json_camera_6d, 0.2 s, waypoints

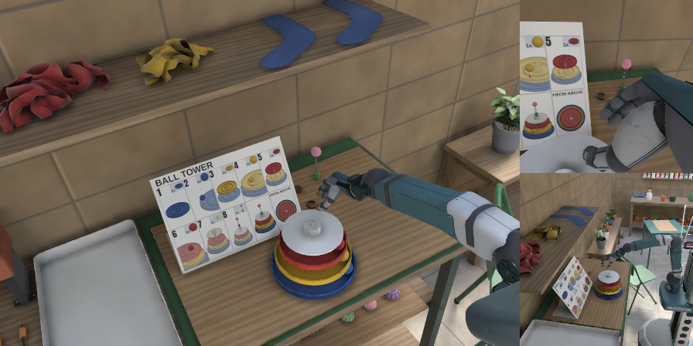R 172 76 1219, -51 62 60, 14 -62 77, 40, tips 16 21 124, 21 75 125, 4 77 125. Base. Camera 1050, -9 -78 -63
{"arm": {"position": [0.172, 0.076, 1.219], "rotation": [-0.849, -0.478, -0.225, 0.144, -0.620, 0.771], "gripper": 0.040, "thumb": [0.016, 0.021, 0.124], "index": [0.021, 0.075, 0.125], "middle": [0.004, 0.077, 0.125]}, "base": [0.000, 0.000, 0.000]}

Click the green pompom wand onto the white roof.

{"arm": {"position": [0.192, 0.057, 1.266], "rotation": [-0.821, -0.537, -0.193, 0.229, -0.620, 0.750], "gripper": 0.033, "thumb": [0.015, 0.023, 0.124], "index": [0.021, 0.073, 0.125], "middle": [0.004, 0.075, 0.125]}, "base": [0.000, 0.000, 0.000]}
